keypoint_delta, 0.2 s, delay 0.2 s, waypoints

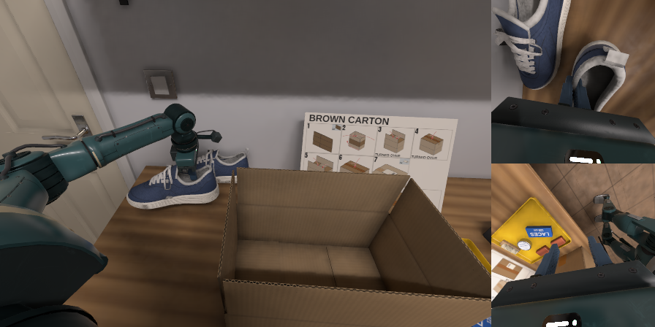R 468 371 42, -18 98 10, -46 0 -89, 55. L -162 460 531, 0 99 14, 6 14 -99, 5. Base. Head 27 38. Camera 553, 0 62 79, 100 0 0

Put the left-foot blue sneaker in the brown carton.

R500501501500499499499499499 L521401477498500506499501497 B500501500 E497500
